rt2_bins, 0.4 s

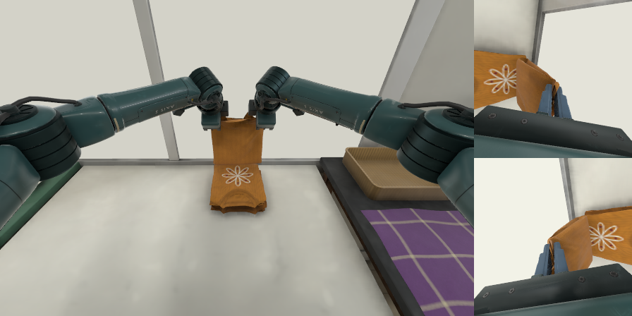R 722 -74 1021, 69 3 -72, -72 1 -69, 7. L 721 66 1018, 68 -2 -73, 73 0 68, 7. Base. Head 0 35. Camera 117 0 1302, 82 0 -57, 0 -100 0

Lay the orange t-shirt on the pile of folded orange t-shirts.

0 139 128 118 128 119 128 244 140 128 119 127 119 128 245 128 128 128 128 128
